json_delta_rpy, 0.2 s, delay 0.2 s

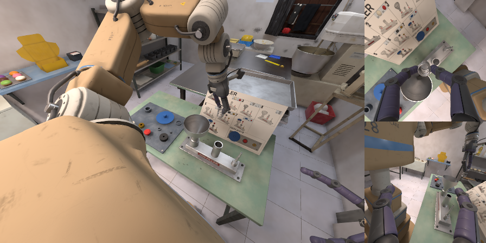R 348 -72 1096, -50 85 -14, 84 52 16, 126, tips 0 -74 146, 0 74 147. L 422 276 1112, 31 -13 -94, -37 -93 1, 22, tips 0 18 146, 0 -21 146. Base. Head 54 47. Camera 66 64 1437, 41 55 -73, 80 -59 0

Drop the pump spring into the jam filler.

{"left": {"position": {"x": -7.3, "y": -12.8, "z": -39.3}, "rotation": {"roll": 1.0, "pitch": 1.8, "yaw": -3.4}, "grip": 0.06}}
